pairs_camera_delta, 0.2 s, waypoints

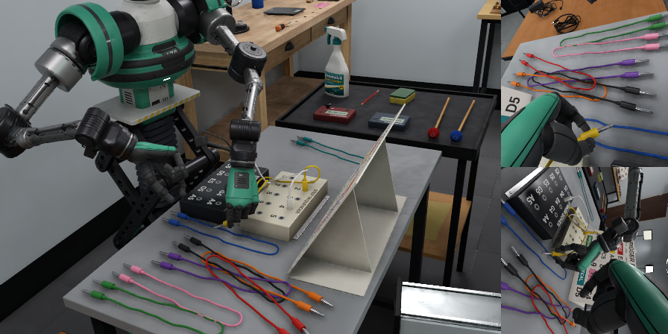R -161 58 1137, 47 88 2, 69 -38 62, 8, tips 15 30 124, 16 63 125, 6 44 74, -10 40 66, -21 39 60. L -49 128 1286, -14 75 65, -5 -66 75, 1, tips 15 -36 124, 16 -59 125, 7 -45 63, -10 -42 56, -22 -41 51. Base. Camera 1550, -7 -89 -46

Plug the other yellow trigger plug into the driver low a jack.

R: position x=+0 y=+0 z=+0 grip=-1 thumb thumb_x=+0 thumb_y=+1 thumb_z=+0 index index_x=+0 index_y=+0 index_z=+0 middle middle_x=-1 middle_y=+0 middle_z=+0 ring ring_x=+0 ring_y=+0 ring_z=-1 little little_x=+0 little_y=+0 little_z=+0 | L: position x=-4 y=-33 z=-11 rotation rx=-0.4 ry=+4.4 rz=-2.8 grip=-1 thumb thumb_x=+1 thumb_y=-13 thumb_z=-4 index index_x=+2 index_y=+13 index_z=-4 middle middle_x=+0 middle_y=+1 middle_z=+0 ring ring_x=+0 ring_y=+0 ring_z=+0 little little_x=+0 little_y=+0 little_z=+0
